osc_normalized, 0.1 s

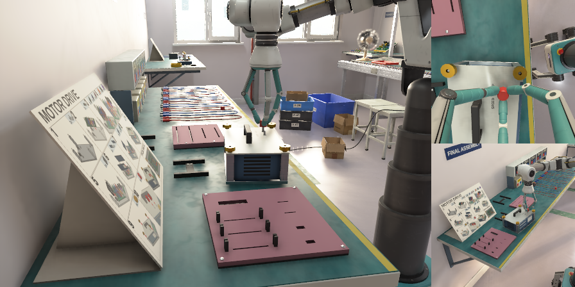R 484 -82 116, 1 0 -100, -71 70 0, 14, tips 0 -13 199, 11 7 199, -12 7 199. Base. Camera 876 765 361, -27 -91 -32, -96 29 -1

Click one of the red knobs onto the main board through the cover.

[0.000, -0.001, -0.015, 0.000, 0.000, 0.000, 1.00, 0.000, 0.000, 0.000, 0.000, 0.000, 0.000, 0.000, 0.000, 0.000, 0.000, 0.000, 0.000]
